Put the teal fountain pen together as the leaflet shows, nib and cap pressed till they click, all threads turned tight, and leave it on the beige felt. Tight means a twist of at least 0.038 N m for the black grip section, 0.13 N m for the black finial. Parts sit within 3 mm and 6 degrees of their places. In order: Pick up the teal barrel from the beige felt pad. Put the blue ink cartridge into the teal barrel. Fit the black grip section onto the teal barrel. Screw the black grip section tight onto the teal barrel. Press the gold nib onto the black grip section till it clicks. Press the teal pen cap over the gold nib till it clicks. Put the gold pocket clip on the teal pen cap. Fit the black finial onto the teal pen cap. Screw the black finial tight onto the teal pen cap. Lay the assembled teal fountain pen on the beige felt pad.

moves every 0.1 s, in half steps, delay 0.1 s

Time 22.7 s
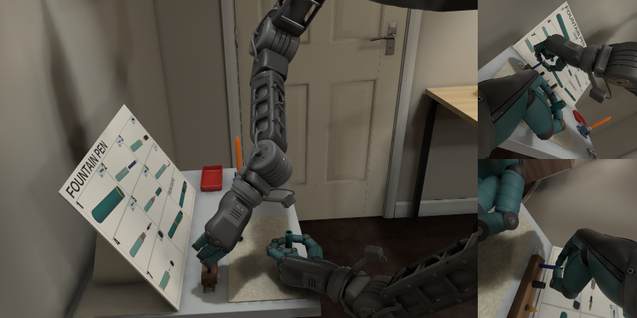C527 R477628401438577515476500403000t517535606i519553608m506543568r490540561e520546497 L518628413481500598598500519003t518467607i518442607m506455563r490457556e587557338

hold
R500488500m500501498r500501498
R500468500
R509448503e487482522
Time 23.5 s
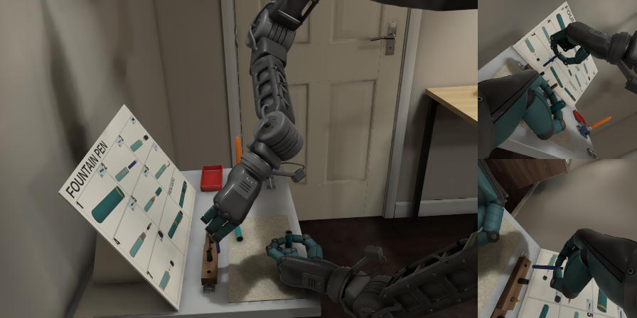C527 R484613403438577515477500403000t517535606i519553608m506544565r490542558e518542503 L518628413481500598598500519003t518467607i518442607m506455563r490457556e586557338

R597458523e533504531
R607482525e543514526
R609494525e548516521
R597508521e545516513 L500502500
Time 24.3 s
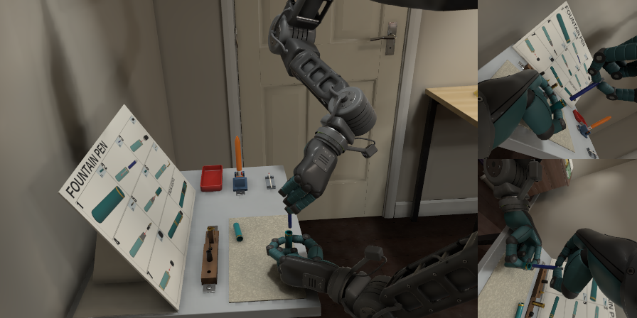C527 R518607411438577515476500403000t517535606i519553608m506544565r490542558e532545512 L518628413481500598598500519003t518466606i519441608m506455563r490457556e586557338

hold
Rm500500502r500499501
hold
R500502500
R496510499500500502500
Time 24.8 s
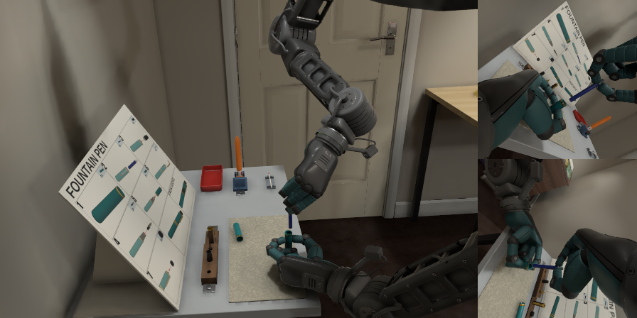C527 R518608411438577515476500403000t517535606i519553608m506544567r490541560e532545512 L518628413481500598598500519003t518466606i519441608m506455563r490457556e586557338

R494518499
R496522499500500502500
R500526500
R500534500
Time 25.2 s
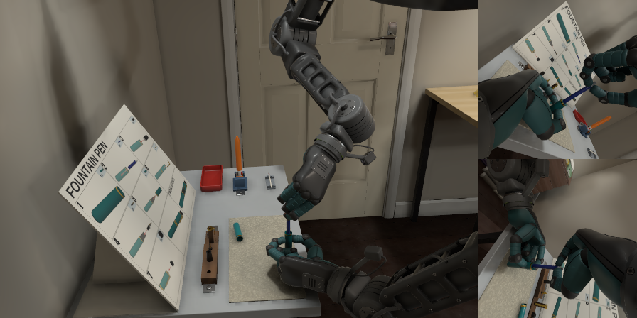C527 R517611411437576516476500403000t517535606i519553608m506544568r490541560e533546512 L518628413481500598598500519003t518466606i519441608m506455563r490457556e586557338

R500540500
R500542498
R500536500t500501499i500498499e500506488
R500520500t500501500i500499500e497502492
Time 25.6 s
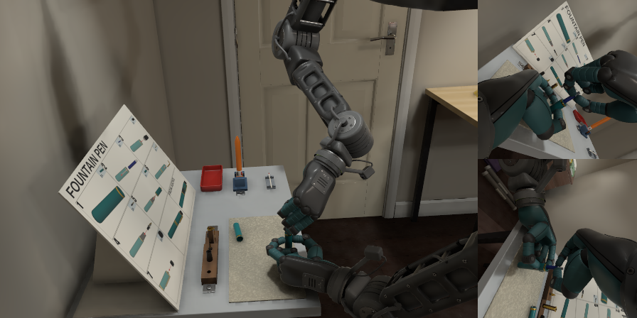C527 R517620410437576516476500403000t517535606i519553608m506544568r490541560e534548510 L518628413481500598598500519003t518466606i519441608m506455563r490457556e586557338

Rt500499500i500502500
Rt500496501i499504500
Rt500493500i499509499m500500501r500500501
Rt500493500i499511500m500499503r500499503
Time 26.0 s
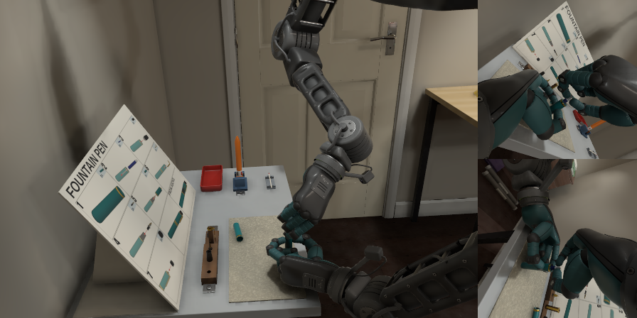C527 R517621410437576516476500403001t517533607i519555608m506544568r490541560e534548509 L518628413481500598598500519003t518466606i519441608m506455563r490457556e586557338

Rt500498500i499508500m500499504r500499504
Rt500501500m500500504r500500504
Rm500500503r500500503
Rm500500502
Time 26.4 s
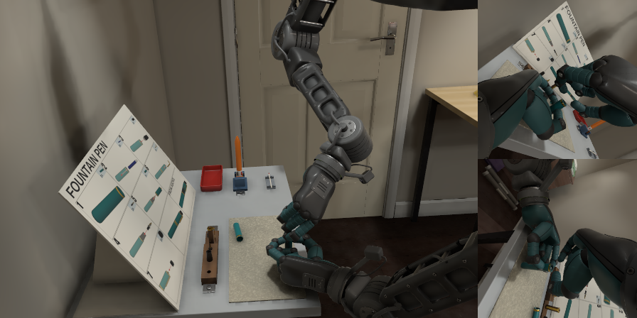C527 R517621410437576516476500403011t517529607i517565608m506543572r490540565e534548509 L518628413481500598598500519003t518466606i519441608m506455563r490457556e586557338

Lt500496499i501505497
hold
Rm500500501
R500492500
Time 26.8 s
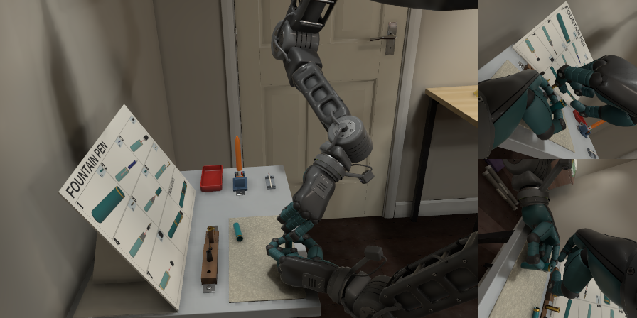C527 R517621410437576516476500403011t517529607i517566608m506543574r490540566e534548509 L518628413481500598598500519003t518467606i519442607m506455563r490457556e586557338

R496468501500502498500 L500504500
R482454501497506492500 L500506500
R452468502489516480500 L500506500
R423492502483526468500e470480513
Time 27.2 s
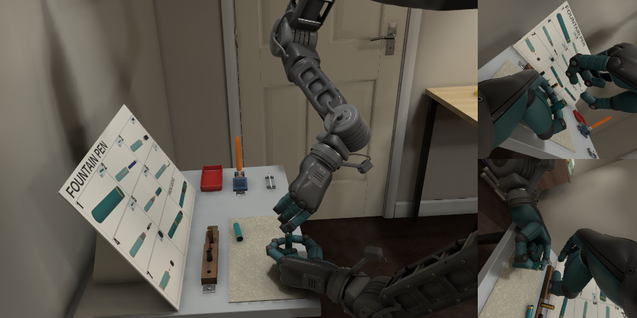C527 R515615411440579516473500404011t517529607i517566608m507543574r490540566e533547510 L518629413481500598598500519003t519467607i519442607m506455563r490457556e586557338

R409508502478530463500e465480508
R407516503478530463500e466480503
R408520505478532461500 Lt500494498
R407520503478532461500
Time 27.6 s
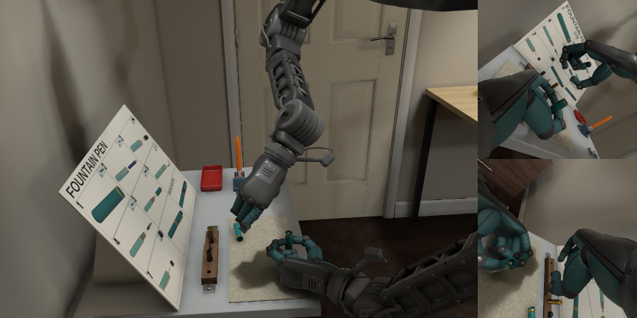C527 R497618411467593513453496412011t517529607i517566608m507543574r490540566e527543512 L518629413481500598598500519002t518466607i519443606m506455563r490457556e586557338

R407522503478530461500
R415526503480528465500
R436532504483522472500
R462538502489514483500e483498482
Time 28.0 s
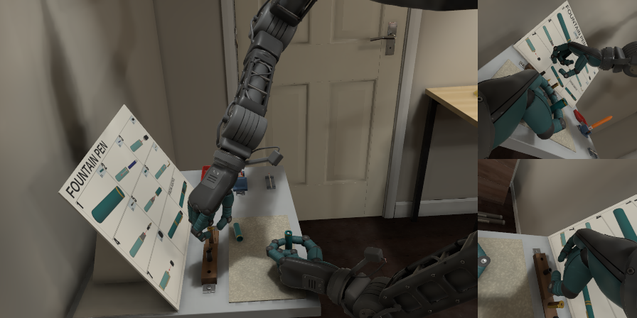C527 R480623411494600503434499425011t517529607i517566608m507543574r490540566e520540510 L518629413481500598598500519002t518466607i519442607m506455563r490457556e586557339

R484542503497506492500
R496540501500502498500
R502524500
hold
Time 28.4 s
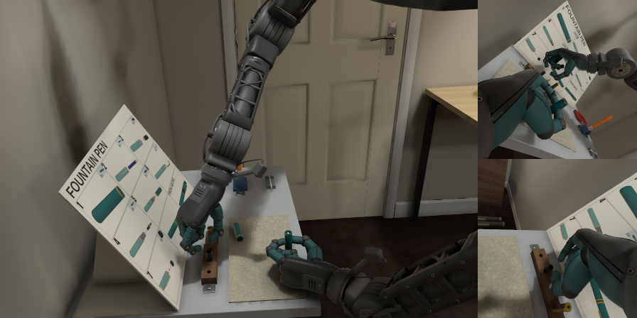C527 R477631411500600500431500428011t517529607i517566608m507543574r490540566e518540506 L518629413481500598598500519003t518466607i519442607m506455563r490457556e586557339

hold
hold
R505510495
R511520492
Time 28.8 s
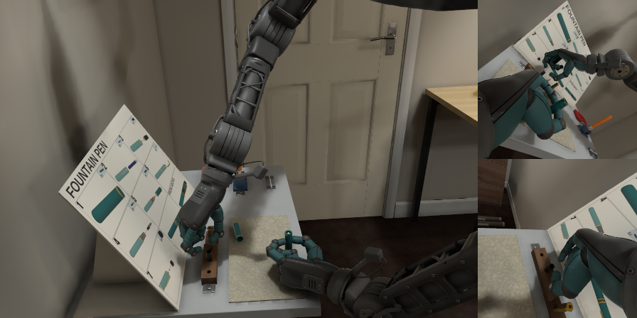C527 R477631411500600500431500428011t517529607i517566608m507543574r490540566e519541506 L518629413481500598598500519003t518466607i519442607m506455563r490457556e586557339

R509524492
R503518495
R498510500
R500504500
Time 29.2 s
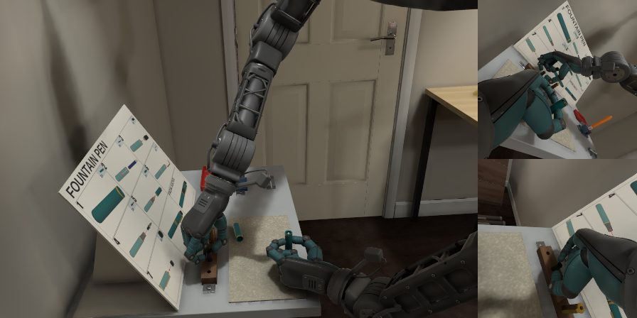C527 R478636410500600500431500428011t517529607i517566608m507543574r490540566e520543504 L518629413481500598598500519003t518466607i519442607m506455563r490457556e586557339

hold
Rt500505500i500495500
hold
Ri501495500
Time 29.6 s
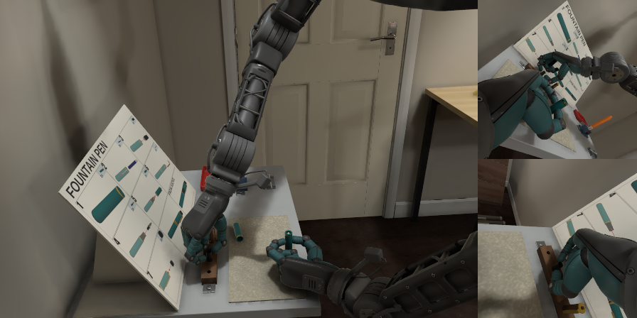C527 R478636410500600500431500428007t517531607i518563608m507543574r490540566e520543503 L518629413481500598598500519003t518466607i519442607m506455563r490457556e586557339

Ri501495500
Ri500495500 Lt500494497i500505499
Rt500501500i500495500
Rt500500499i500499499
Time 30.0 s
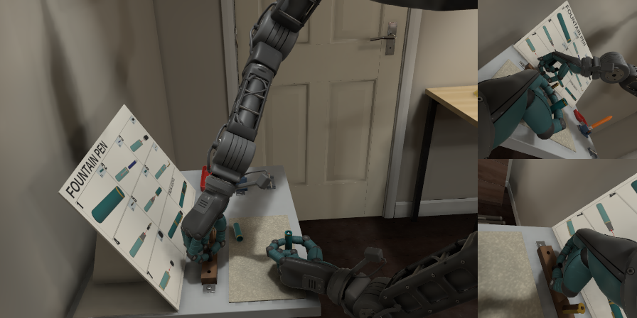C527 R478636410500600500431500428002t517534607i518558608m507543574r490540566e520543503 L518629413481500598598500519003t518466607i519441608m506455563r490457556e586557339

Rt501502498i501497498m500500499
Rt501506496i501494496m500500497r500500497
Rt501508495i501491495
Rt501507496i502491495m500500497r500500497
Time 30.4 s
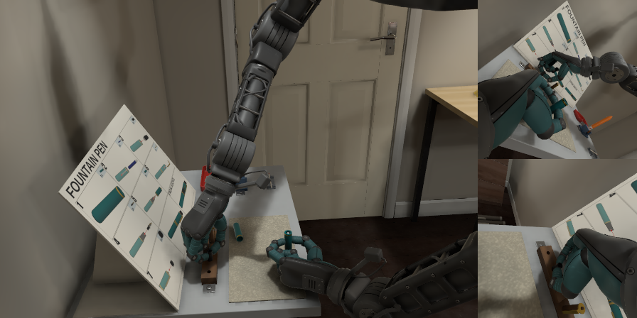C527 R478636410500600500431500428000t518535605i518557608m507543572r490540564e520543503 L518629413481500598598500519003t518466607i519441608m506455563r490457556e586557339

Rt501508497i502490495m500500497r500500497
Rm500500497
Rm500500497r500500497
Rm500500497r500501497
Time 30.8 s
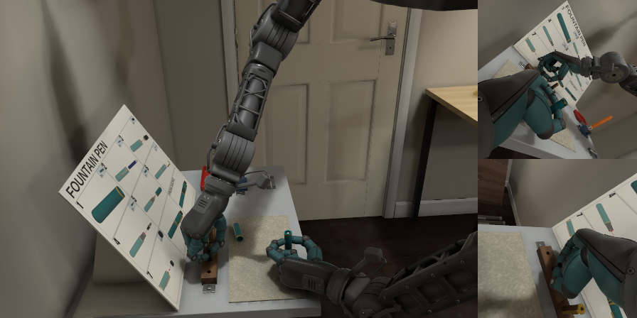C527 R478636410500600500431500428000t518535606i519557608m507543569r490540561e520543503 L518629413481500598598500519003t518466607i519441608m506455563r490457556e586557339

hold
Rm500500497r500501498e520512501
Re542526499
Re554532495
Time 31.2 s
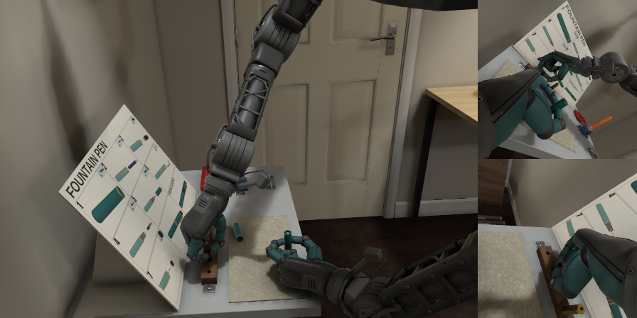C527 R478636410500600500431500428000t518535606i518557608m507543566r490541558e522544503 L518629413481500598598500519003t518466607i519441608m506455563r490457556e586557339

Ri502490494m500501498r500501499e557532491
Re559530487
Re558530483
Re559528478
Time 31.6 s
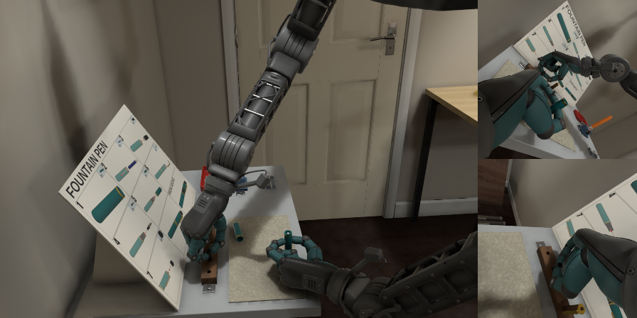C527 R478636410500600500431500428000t518535606i518557608m507544563r490542556e533551502 L518629413481500598598500519003t518466607i519441608m506455563r490457556e586557339

Re561528474
R502502502e560524468
Re559522464
R502500502e557520463
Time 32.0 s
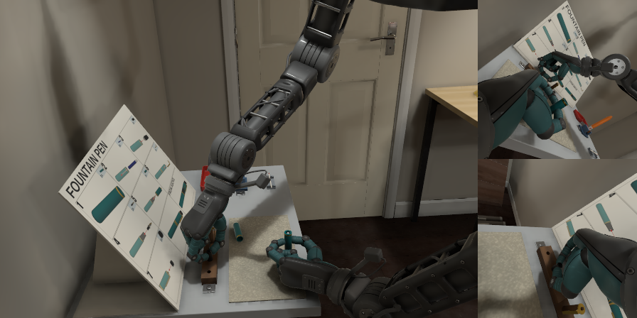C527 R478636410500600500431500428000t518535606i518557608m507544563r490542556e545556496 L518629413481500598598500519003t518466607i519441608m506455563r490457556e586557338

R505488503e539512478 L502502502
R507472503502496500500e516502501 L502504502
R516446501502474500500e486488539 L500504502
R535430501500448500500
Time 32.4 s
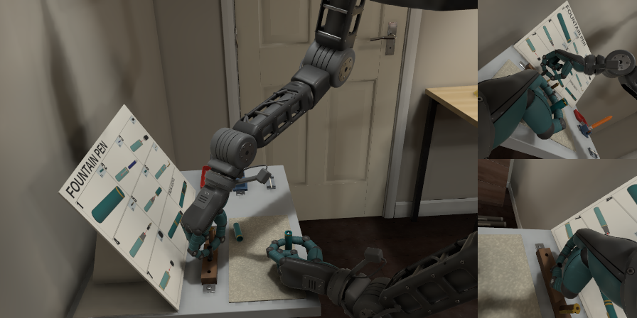C527 R479632410500600500433500426000t518535606i518557608m507544563r490542556e553558492 L518629413481500598598500519003t519466607i519441608m506455563r490457556e586557339

R549428500500426500500
R559438499500412500500
R562456498500404498500
R561474498500404498500
